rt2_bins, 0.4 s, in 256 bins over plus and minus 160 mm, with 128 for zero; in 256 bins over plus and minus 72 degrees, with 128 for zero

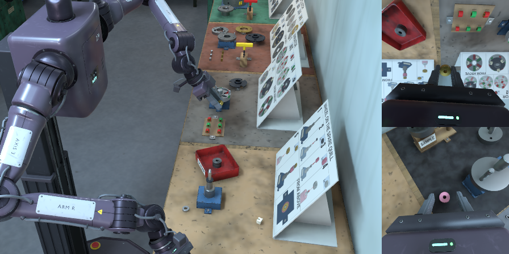R 472 -441 72, 53 -30 -79, -49 -87 0, 55. L 484 276 184, 61 8 -79, 1 99 11, 27. Base. Camera 587 -1157 1082, -12 81 -57, 99 13 -1

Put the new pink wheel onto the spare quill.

0 135 129 103 128 128 128 138 128 128 128 128 128 128 255 128 128 128
